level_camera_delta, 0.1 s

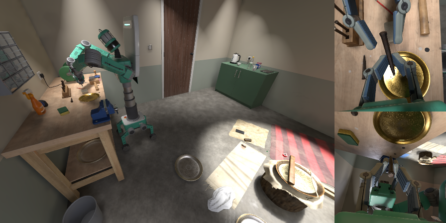R -898 448 1211, 50 64 -59, 76 0 65, 30. L -873 473 1184, -40 79 47, 76 1 65, 10. Base. Camera 1515, 1 57 82, 100 -1 0

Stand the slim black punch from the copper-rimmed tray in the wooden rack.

R500499500500501500470 L500500500500500500490 B500500500
